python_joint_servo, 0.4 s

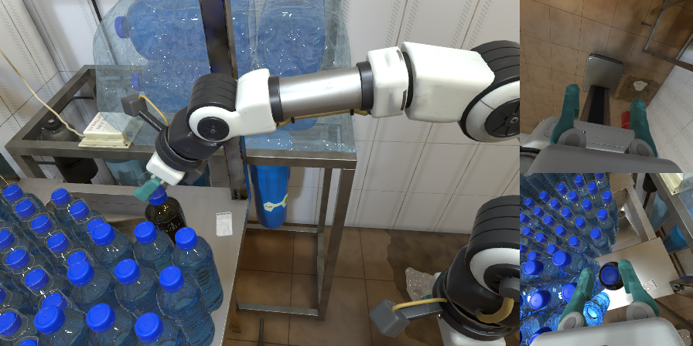R joints -7 53 -5 46 -5 41 13, 738 -139 236, 66 -6 -75, -8 -100 0, 34. L joints -24 0 2 126 0 54 27, 338 41 182, 0 0 -100, 0 -100 0, 72. Torso joints 671. Camera 509 207 611, 12 -70 -70, -99 -11 -5
right.servo_j([-0.128, 0.928, -0.087, 0.795, -0.080, 0.711, 0.225])
right.gripper.move(0.034)
left.servo_j([-0.420, -0.001, 0.043, 2.195, -0.001, 0.948, 0.463])
left.gripper.move(0.072)
torso.move(0.671)

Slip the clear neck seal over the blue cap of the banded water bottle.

right.servo_j([-0.133, 0.935, -0.093, 0.856, -0.083, 0.644, 0.235])
right.gripper.move(0.033)
